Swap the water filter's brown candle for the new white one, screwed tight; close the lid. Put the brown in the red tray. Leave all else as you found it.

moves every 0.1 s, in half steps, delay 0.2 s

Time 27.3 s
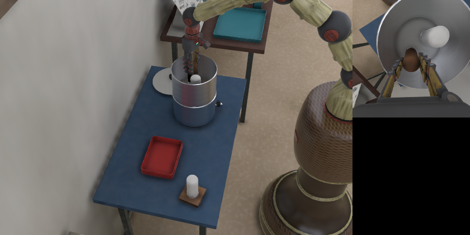C548 R508814608501600500457500410046e590692571

R500500498500388502500
R500500498500388502500
R500500498500390502500
R500500498500390502500
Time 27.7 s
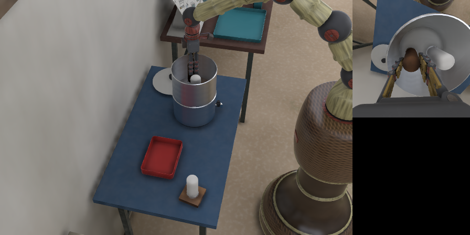C548 R508814608500600500542500409046e590692571

R500500498500390502500
R500500498500388500500
R500500498500388500500
R500500498500390500500
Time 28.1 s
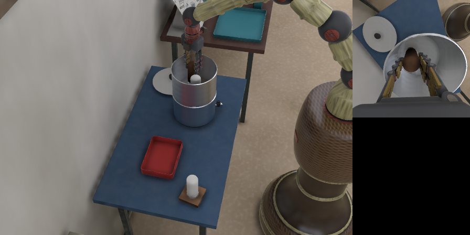C548 R508814608500600500590500456046e590692571

R500498498500390500500
R500498498500390500500
R502496498500392500500
R502494498500404500500
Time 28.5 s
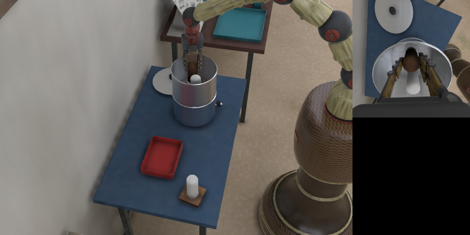C548 R508814608500600500595500531046e590692571

R502494498500422500500
R502494498500454500500
R502494498500482500500
hold
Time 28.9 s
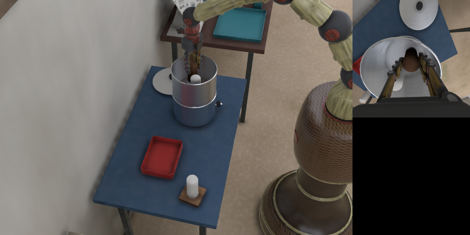C548 R507814608500600500565500576046e590692571

hold
R502494498500500500511
hold
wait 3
R502496498
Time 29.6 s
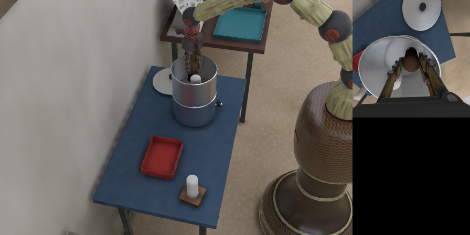C548 R507813608500600500564500577050e590692571

hold
hold
R504502498500506500500
R504502498500536500500
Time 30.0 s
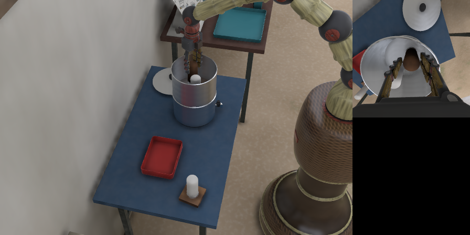C548 R507813608500600500564500577057e590692571

R502502498500570500500
R502502500500596500500
R502502500500606500500
R502500500500608500500
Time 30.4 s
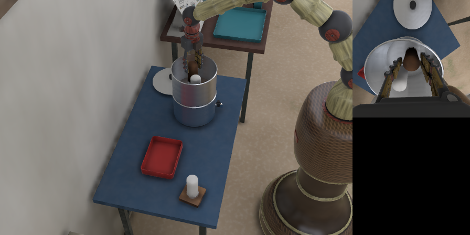C548 R507813608500600500590500544057e590692571

R502500498500608500500
R502500498500610500500
R502502498500610500500
R502500498500608500500
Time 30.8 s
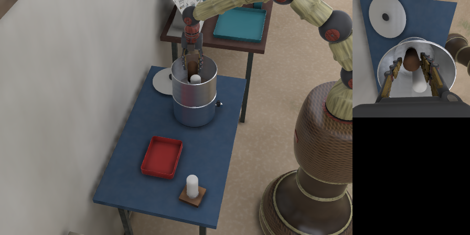C548 R507813608500600500595499469057e590692571

R502500498500608500500
R502500500500610500500
R502502500500610500500
R502502498500608500500
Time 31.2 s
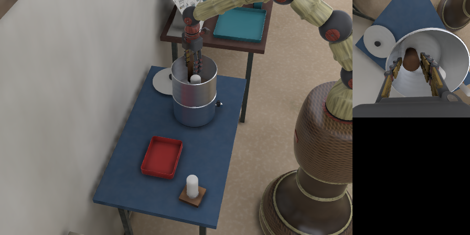C548 R507813608500600500547500412057e590692571

R502500498500608500500
R502500498500608500500
R502500500500610500500
R502502498500610500500
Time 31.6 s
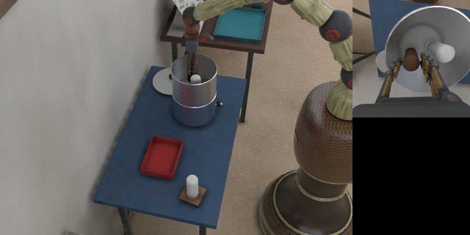C548 R507813608500600500473500404057e590692571

R502500498500610500500
R502502498500608500500
R502500500500608500500
R504502498500608500500
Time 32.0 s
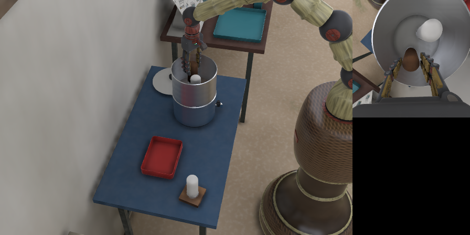C548 R507813608500600500413500450057e590692571

R502500498500608500500
R502502498500598500500
R502502498500584500477
R502502498500552500500
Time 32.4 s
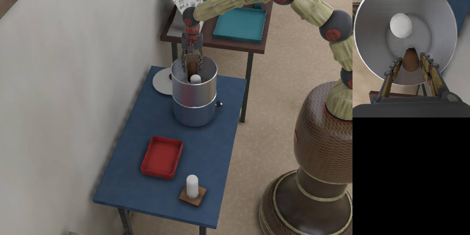C548 R507814608500600500402500522057e590693571

hold
hold
hold
R502500500
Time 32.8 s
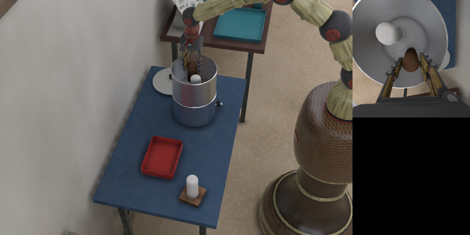C548 R508814608501600500410501543047e590693571

hold
hold
R502500500500494502500
R502500500500464502500
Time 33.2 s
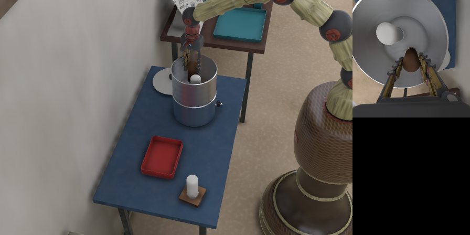C548 R508814608501600500410501543046e590693571

R502500500500428502500
R502500500500404502500
R500500500500394502500
R500500500500390502500
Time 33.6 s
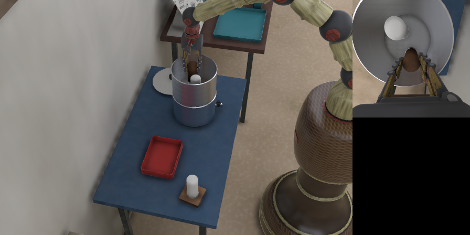C548 R508814608501600500400501503046e590693571

R500500500500388502500
R500500500500390502500
R500500500500390502500
R500500500500390502500
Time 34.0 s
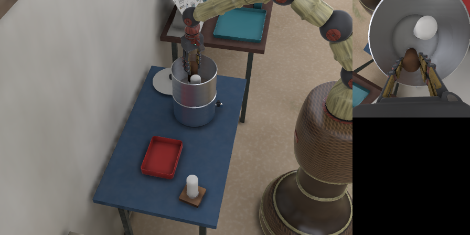C548 R508814608501600500426501432046e590693571

R500500500500388502500
R500500500500388502500
R500500500500390500500
R500500500500390500500
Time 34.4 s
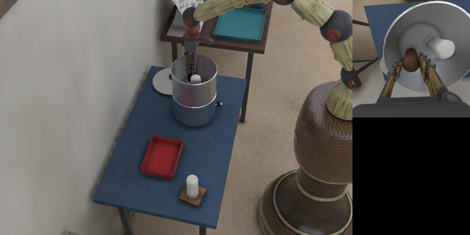C548 R508814608500600501495501400046e590693571

R500500500500390500500
R500500498500388500500
R500500498500388500500
R500500498500390500500
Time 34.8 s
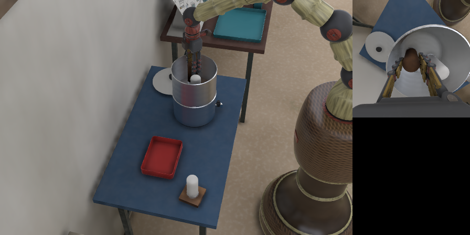C548 R508814608500600501566500425046e590693571

R500500498500390500500
R500500498500390500500
R500498498500390500500
R500496498500390500500
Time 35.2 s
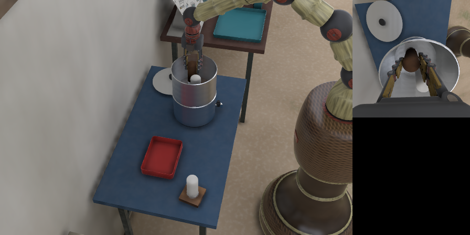C548 R508813608500600500600500493046e590693571

R500494498500390500500
R500492498500402500500
R502490498500422500500
R502492498500454500500
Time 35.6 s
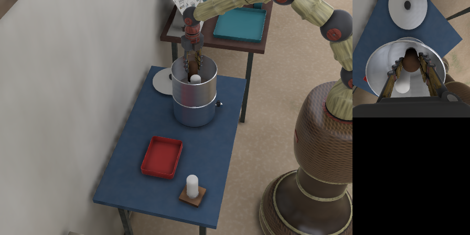C548 R507813608500600500578500562046e591693571

hold
hold
hold
R502468498
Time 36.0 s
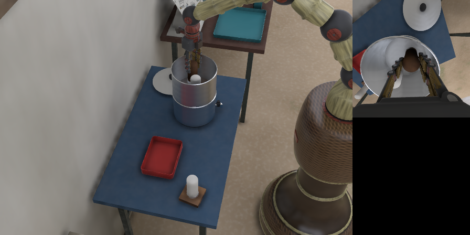C548 R507813608500600500564500577046e591692571

R502434498
R502394498
R504378498
R500368498
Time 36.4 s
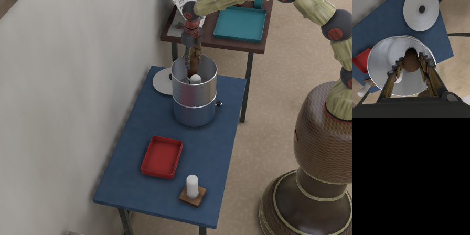C548 R508801608500600500564500577046e594688569

R498372492502500500500
R480402464512500504500
R459436430524500510500
R443474401534504514500
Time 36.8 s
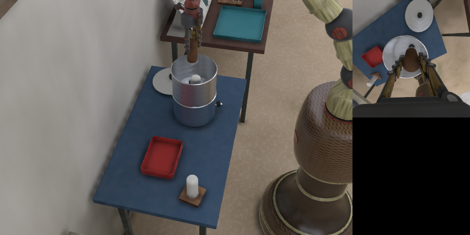C548 R506777606498600503564499576046e600680564

R435496389536510518500
R435512387536522520500
R437518387534534522500
R443532391532548526500
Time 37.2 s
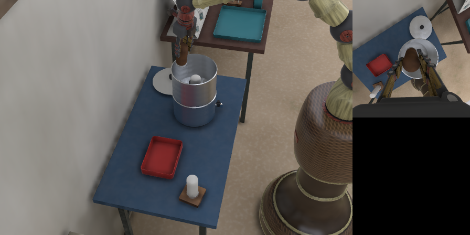C548 R492775583488594531573487567046e599677549

R449548397526554530500
R459572410522546526500
R467590420518534520500
R473604426514524516500
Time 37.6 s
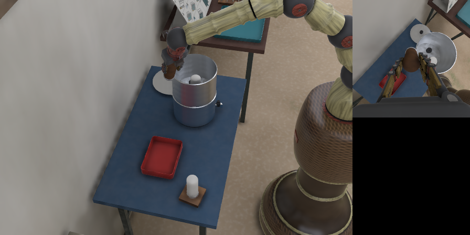C548 R482783565486585550591491540046e589686534

R475606430514518514500
R477606432514512510500
R479608434512510508500
R481610436512508508500
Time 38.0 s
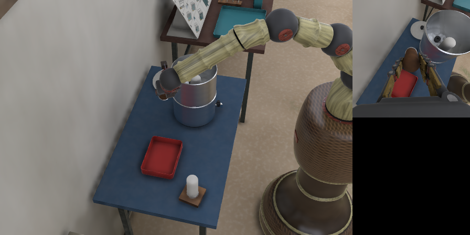C548 R476805550486578561597496526046e577702522

R481610438512508508500
R481612438512506506500
R481610440512504504500
R483602446510504504500
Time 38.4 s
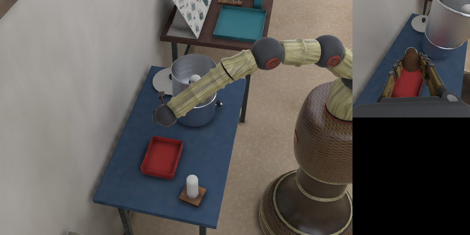C548 R471830535487571569598499519046e567724512

R484588452510502504500
R490566464506502504500
R494548476504500502500
R496522490502500502500
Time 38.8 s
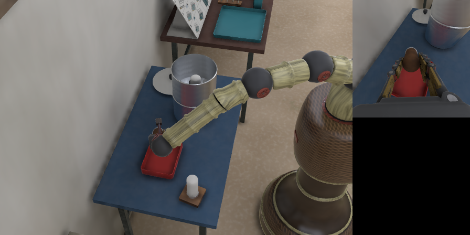C548 R468846526488567574599499517046e562747503

hold
R502498500
hold
hold
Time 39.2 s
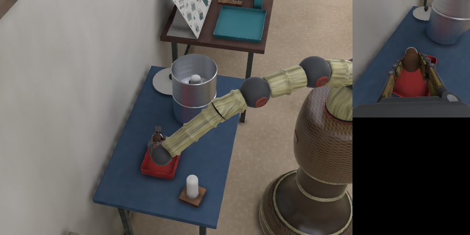C548 R467849524487566574599500517046e562751502

hold
R502498504
hold
R502498504
hold
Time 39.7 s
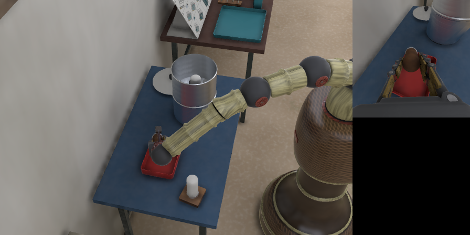C548 R467849525487566574599500517046e562750502

hold
R504526500
R506552496
R508570492
R506560486502498502505
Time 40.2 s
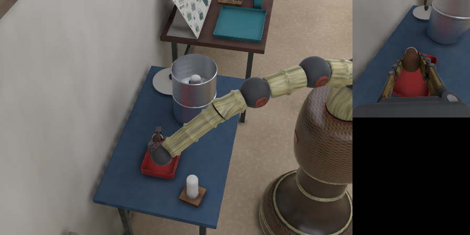C548 R468854524488566574599499517046e561755502

R508546480
R510538474500500500507
R510542478
R506534478498500500500
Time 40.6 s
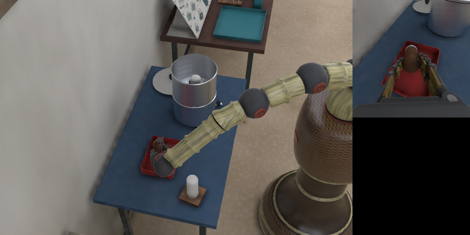C548 R469865519487565575599500517047e562765499

R506534478
R506532482
R504520490
hold
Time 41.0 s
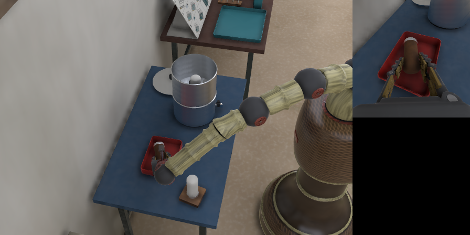C548 R470871515488565575599499517047e562773497

R504504502498500500500
R504504502
R504504502498500500510
R504504502498500500509
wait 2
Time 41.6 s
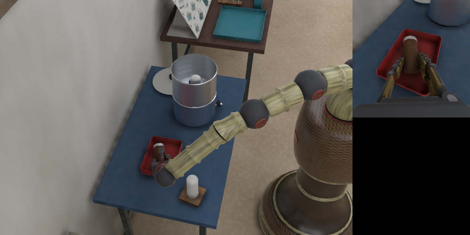C548 R469871515487566574599500517047e562773497

hold
R502498502500500500500
R502494502
R504468496
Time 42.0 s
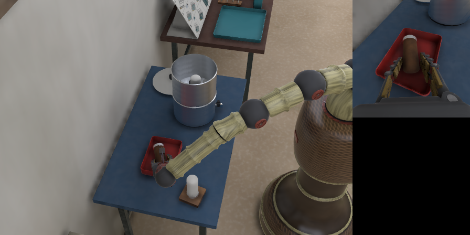C548 R470872515487566574599500517056e562773497

R508438486498498498500
R518410472492490490500
R538406464486480480500
R556414459478468470500
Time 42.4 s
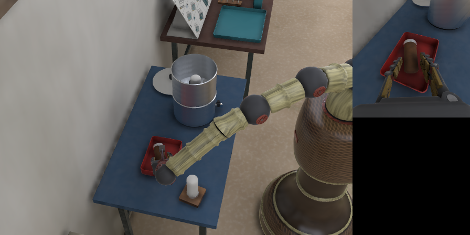C548 R472859511487568572597496522056e563760495

R572428453470460462500
R581436445464456460500
R583434437458456460500
R579436431456456464500
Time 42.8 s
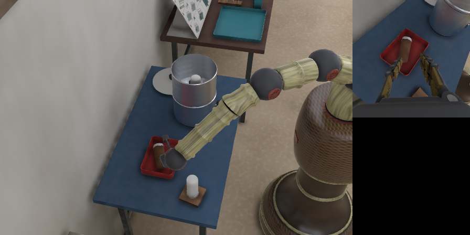C548 R484846502487582555587482547056e571728497

R571442429454454466503
R561462433458444468500
R551478440462432472505
R542496450468424478500
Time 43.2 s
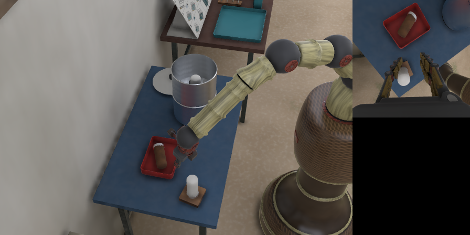C548 R500834486495597523555484582056e580706502

R534502456470422482506
R526508468476432488500
R518508478482448494500
R512506488490468496500
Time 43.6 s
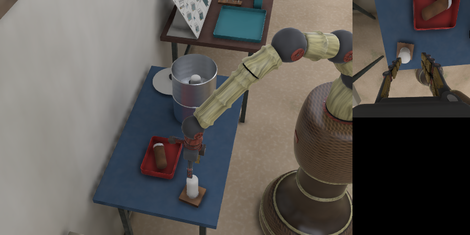C548 R506835479499600505512495599062e583701505

Re484486498
Re484486498
Re486486498
hold
